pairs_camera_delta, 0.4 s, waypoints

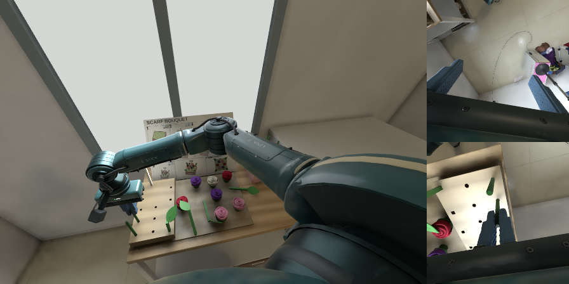R -268 226 496, -1 79 61, -98 12 -16, 7. L -413 241 71, 1 80 60, -44 55 -71, 110. Base. Head -36 37. Camera 594, 0 -80 -60

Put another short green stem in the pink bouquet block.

R: position x=+26 y=-62 z=-30 rotation rx=-0.3 ry=+1.4 rz=+0.9 grip=-7 | L: position x=+0 y=+0 z=+0 | base forward=+0 left=+0 turn_left=+0.0
